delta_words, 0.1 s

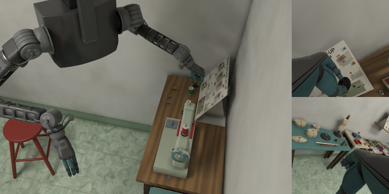R -315 1086 736, 0 100 0, 52 0 -86, 96, tips 15 -12 123, 21 106 124, 4 106 125, -13 107 122. L 315 1094 1296, 0 100 -1, -99 1 14, 9, tips 14 -30 125, 16 -62 126, 6 -45 63, -10 -43 56. Base. Camera 1355, 1 68 73, 100 -2 0

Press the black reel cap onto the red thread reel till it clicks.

R right 0 L left 6 up 25 near 51 cw 1 close 9t501490497i501510497m500500499r500501501 B500500500
